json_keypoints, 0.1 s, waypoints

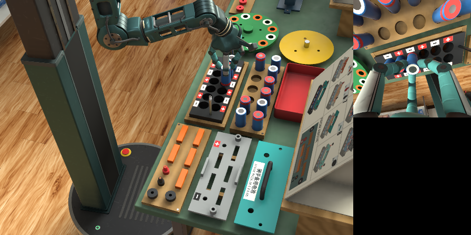R 388 106 98, -1 -1 -100, -80 -61 1, 26, tips 0 -20 152, 19 11 151, -19 11 152. Base. Camera 563 -1014 1114, -21 64 -74, 97 22 -8
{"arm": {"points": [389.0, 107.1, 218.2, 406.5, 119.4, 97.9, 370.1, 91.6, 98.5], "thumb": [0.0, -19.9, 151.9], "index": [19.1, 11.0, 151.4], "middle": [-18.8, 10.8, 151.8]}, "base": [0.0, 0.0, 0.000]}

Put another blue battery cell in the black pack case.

{"arm": {"points": [387.6, 105.3, 207.2, 399.8, 114.7, 87.2, 374.9, 95.8, 87.2], "thumb": [0.0, -4.8, 144.9], "index": [1.7, 0.6, 142.0], "middle": [0.1, -0.6, 141.4]}}
